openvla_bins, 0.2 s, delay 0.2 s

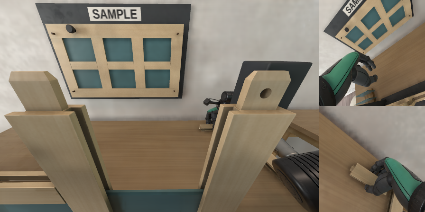R 306 119 630, 1 96 27, -4 -27 96, 38, tips 15 18 125, 21 71 126, 4 71 126, -13 71 121, -27 76 109. L -314 -123 147, -3 88 47, 2 47 -88, 18, tips 15 -30 124, 24 -63 125, 7 -63 126, -10 -40 66, -21 -39 60. Base. Head 0 4. Camera 1135, 0 -91 -42

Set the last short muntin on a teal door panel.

128 123 125 128 128 128 49 131 152 119 127 117 123 128 123 126 129 127 127 128 128 128 128 128 128 128 128 128 48 128 128 128 128 128 128 128 128 128 128 128 128 128 128 128 128 128 128 128 128
